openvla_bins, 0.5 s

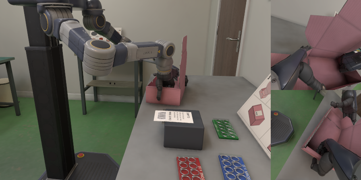R 109 50 932, -10 99 -5, 28 8 96, 4, tips 18 31 109, 20 54 101, 6 45 63, -10 44 56, -22 42 51. L 183 -50 1106, -27 73 -63, -96 -20 18, 96, tips 23 37 105, 22 -129 108, 5 -130 108, -13 -131 105, -31 -125 83. Base. Camera 1158, -1 -95 -32

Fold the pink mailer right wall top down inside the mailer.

128 124 127 142 130 125 29 128 123 128 127 131 128 128 128 128 128 128 128 128 128 128 128 128 128 128 128 128 255 127 127 128 127 127 127 128 128 128 128 128 128 128 128 128 128 128 128
